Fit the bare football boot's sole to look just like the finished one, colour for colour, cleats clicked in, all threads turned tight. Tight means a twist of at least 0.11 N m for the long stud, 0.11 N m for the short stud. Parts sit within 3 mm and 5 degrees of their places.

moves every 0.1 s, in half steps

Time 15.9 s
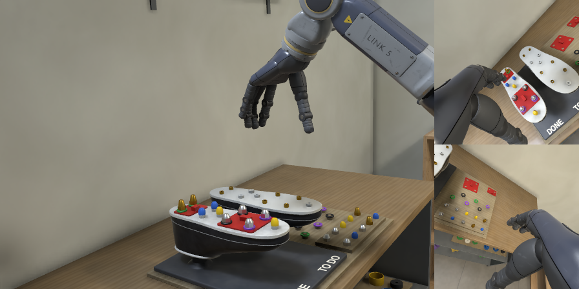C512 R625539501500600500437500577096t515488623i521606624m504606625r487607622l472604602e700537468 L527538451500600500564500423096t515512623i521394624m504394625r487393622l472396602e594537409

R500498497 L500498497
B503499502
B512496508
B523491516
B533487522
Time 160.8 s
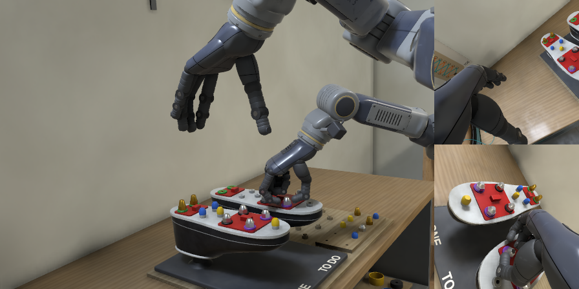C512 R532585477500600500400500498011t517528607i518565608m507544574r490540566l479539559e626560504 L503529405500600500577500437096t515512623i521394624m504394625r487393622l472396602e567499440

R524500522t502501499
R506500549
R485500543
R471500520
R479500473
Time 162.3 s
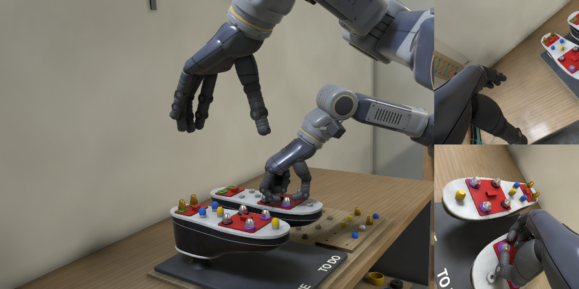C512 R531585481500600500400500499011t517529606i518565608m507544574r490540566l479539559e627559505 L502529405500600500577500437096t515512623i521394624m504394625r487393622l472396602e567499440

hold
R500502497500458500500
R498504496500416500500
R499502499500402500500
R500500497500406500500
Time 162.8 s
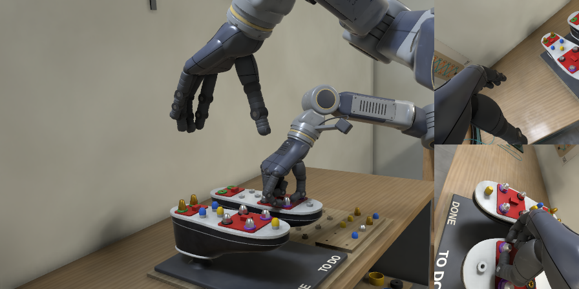C512 R531586480501600501417501444011t517529606i518565608m507544574r490540566l479539559e625555508 L502529405500600500577500437096t515512623i521394624m504394625r487393622l472396602e567499440

R498496496499440501500
hold
hold
hold
hold
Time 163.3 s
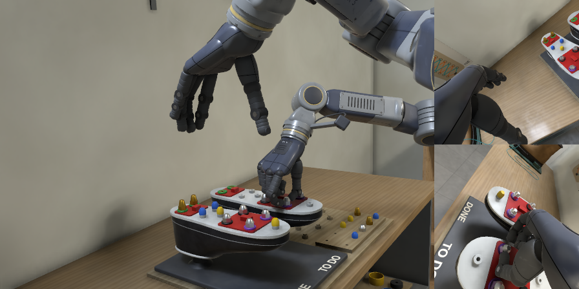C512 R531586480500600500428500430011t517529606i518565608m507544574r490540566l479539559e622552509 L502529405500600500577500437096t515512623i521394624m504394625r487393622l472396602e567499440

hold
R500502500
R501502501
hold
hold
hold
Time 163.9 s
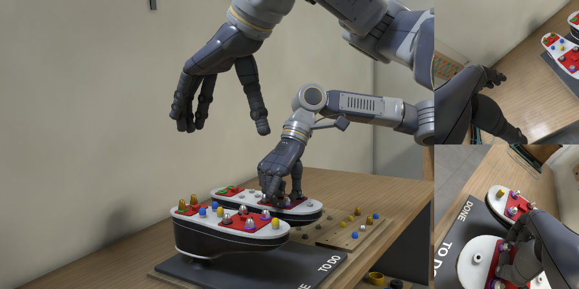C512 R531586480500600500428500431011t517529606i518565608m507544574r490540566l479539559e622552509 L502529405500600500577500437096t515512623i521394624m504394625r487393622l472396602e567499440

Rt500505500i500495500
hold
Ri501495500
Rt500498500i501495500
Ri501495500
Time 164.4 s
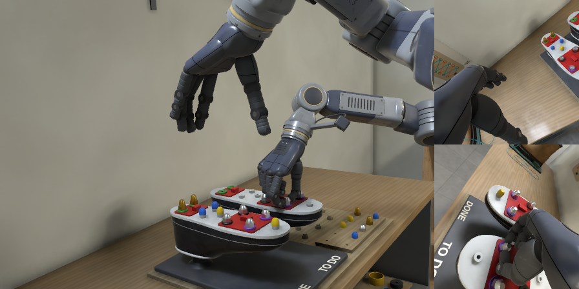C512 R531586480500600500428500431006t517531607i518559608m507544574r490540566l479539559e622552509 L502529405500600500577500437096t515512623i521394624m504394625r487393622l472396602e567499440

Rt500502498i500497498
Rt501512494i502490493m500500497r500500498l500500498
Rt502520490i503484488r500500497
R503498497500516500500t502520489i504482488m500500497l501500497
R503500497500548500500t502521488i504480487m500500497r500500497
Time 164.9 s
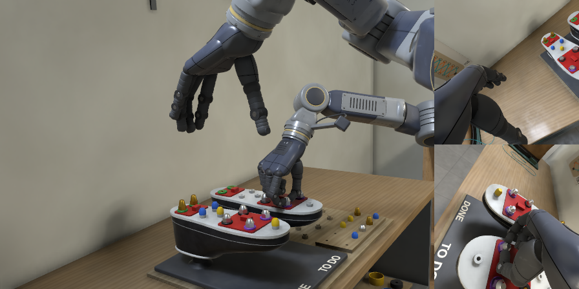C512 R531586480500600500422500438004t517532607i519559608m507544571r490540563l479539557e623553509 L502529405500600500577500437096t515512623i521394624m504394625r487393622l472396602e567499440

R504500498500574500500m500500497r500500497l501501498
R503500500500588500500i504479486m500500497l500500498
R503502500500590500500m500500497r500500497l500500498e511522485
R503502500500584500500
R503500500500564500500t507521487m500500497r500501497l500501498
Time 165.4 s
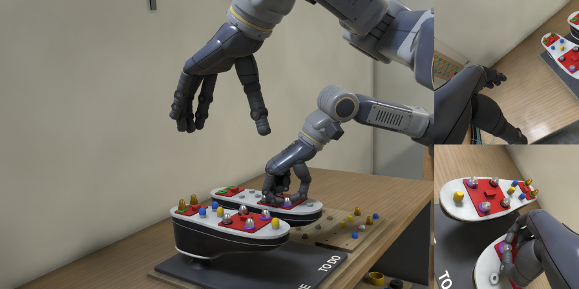C512 R531586480500600499400500509004t512533607i519559609m507544566r490540559l479540554e627559505 L502529405500600500577500437096t515512623i521394624m504394625r487393622l472396602e567499440

R503500500503532500500
Rt509521486i504479485m500500497l500501498
R501502501500502500500m500501498r500501498
hold
hold
R501498499500500500500r499502499l500501499
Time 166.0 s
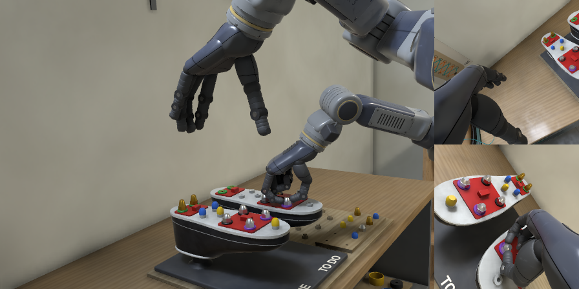C512 R531586480499600500401500516004t512533607i519559609m507545563r490542556l478541551e626561504 L502529405500600500577500437096t515512623i521394624m504394625r487393622l472396602e567499440

hold
hold
hold
Rt506514492i502486492
Rt501502499i500497499
Rt500499500i500501500
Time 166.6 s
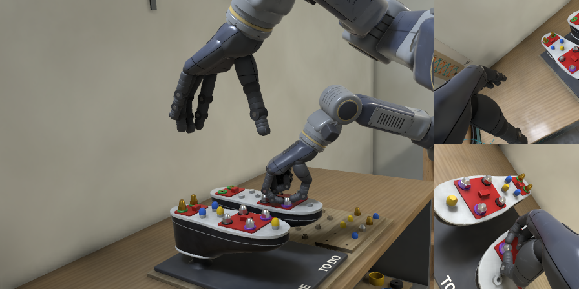C512 R531586480500600500401500516004t512533607i518559609m507545563r490543555l478542550e626561504 L502529405500600500577500437096t515512623i521394624m504394625r487393622l472396602e567499440

Rt500497500i500503500
Rt500496500i500504500
R501500499t500494500i499508500m500500502r500499501l500499501
Rt503496500i499506499m500499505r500499502l501497503
Rt504498500m500500506r500498506l500499504
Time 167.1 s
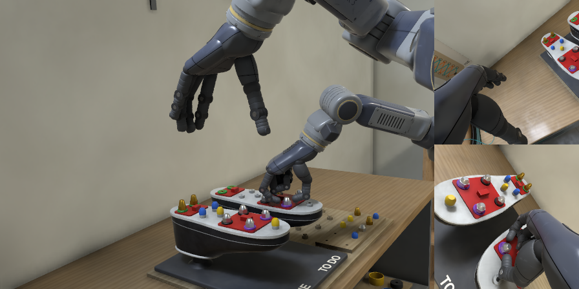C512 R531586481499600500401500516014t512527607i518567609m507544565r490542557l478540552e626561504 L502529405500600500577500437096t515512623i521394624m504394625r487393622l472396602e567499440

Rt504500499m500500506r500499504l501499503
Ri500500499m500500506r500497504l501500506
R503492500t502500499m500499505r500499505l501499504
R510476504501502499500l500500504
R523466516r500501503l500500502
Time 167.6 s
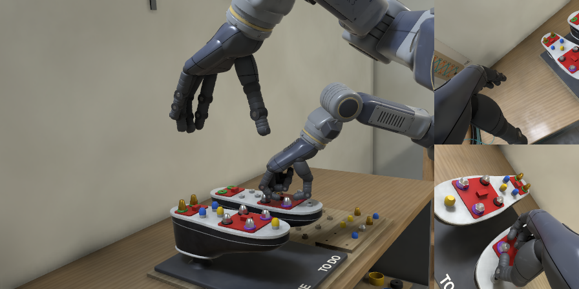C512 R532584481500600500401500517014t517526606i517567607m507544574r490540564l479539558e626560504 L502529405500600500577500437096t515512623i521394624m504394625r487393622l472396602e567499440

R550472535500500500500
R573488551500498500500e578506504
R586508557500498500500e596514490
R587524559500498500500e602522474
R585536559e597522462
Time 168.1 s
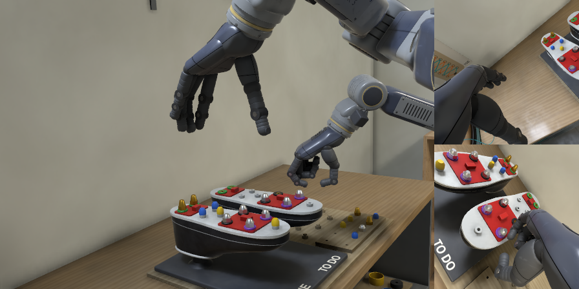C512 R551583495499600500401499516014t517526606i517567607m507543574r490540566l478539560e647563502 L503529405500600500577500437096t515512623i521394624m504394625r487393622l472396602e567499440

R580544557500498497500
R580548555
R577554552500498500500
R573562551500498500500
R569568547e552506452
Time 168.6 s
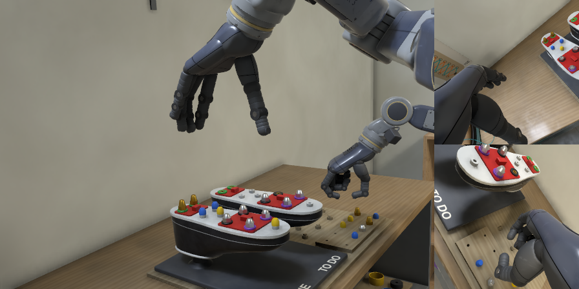C512 R572597510499600500401500514014t517526606i517567607m507543574r490540566l478539560e669568487 L502529405500600500577500437096t515512623i521394624m504394625r487393622l472396602e567499440

R558572540501498499500
R544568529
R526556516
R512540505
R503518500
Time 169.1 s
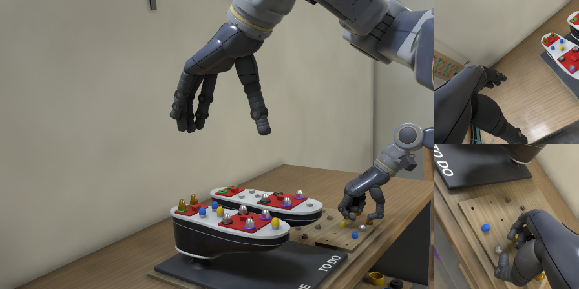C512 R582614517500600500401500514014t517526606i517567607m507543574r490540566l478539560e675570478 L502529405500600500577500437096t515512623i521394624m504394625r487393622l472396602e567499440

hold
hold
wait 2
R500496497
hold
hold
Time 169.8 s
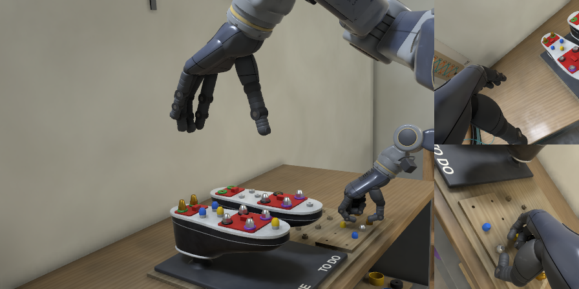C512 R582614517500600500401500514014t517526606i517567607m507543574r490540566l478539560e675570478 L502529405500600500577500437096t515512623i521394624m504394625r487393622l472396602e567499440

R498508496
R497518497
R499520499
R500520497
R501514496
